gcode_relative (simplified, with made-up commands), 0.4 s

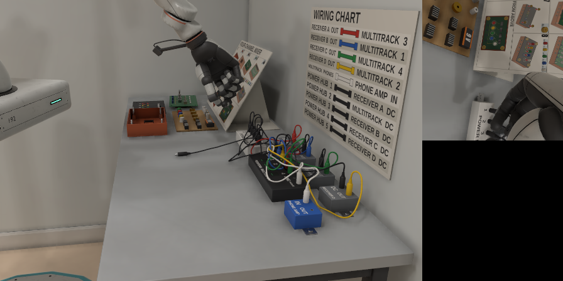R 558 375 126, 38 -44 -81, 34 88 -32, 4, tips 24 48 155, 25 86 157, 9 61 105, -14 58 93, -30 56 84. Base. Camera 754 -726 422, -20 92 -34, 98 21 0

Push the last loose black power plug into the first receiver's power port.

G91 G1 X-13.0 Y-14.8 Z-3.6 A-3.1 B10.3 C1.9 S4.2
